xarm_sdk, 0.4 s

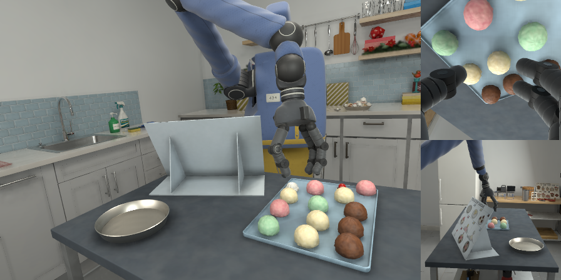R 767 15 145, 26 5 -96, -53 84 -10, 58, tips 0 -41 177, 15 40 178, -15 40 178. Camera 1425 -34 371, -94 -26 -20, -25 96 -9
arm.set_servo_cartesian([767.2, 15.4, 144.6, -174.2, 14.2, -146.5])
arm.set_gripper_position(326)
arm.move_thumb(0.0, -41.2, 176.7)
arm.move_index(15.2, 39.7, 178.3)
arm.move_middle(-15.2, 39.6, 178.3)

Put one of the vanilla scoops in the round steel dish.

arm.set_servo_cartesian([805.6, 46.3, 107.4, -180.0, 19.5, -150.0])
arm.set_gripper_position(329)
arm.move_thumb(0.0, -41.5, 176.7)
arm.move_index(15.2, 40.1, 178.5)
arm.move_middle(-15.2, 40.1, 178.5)
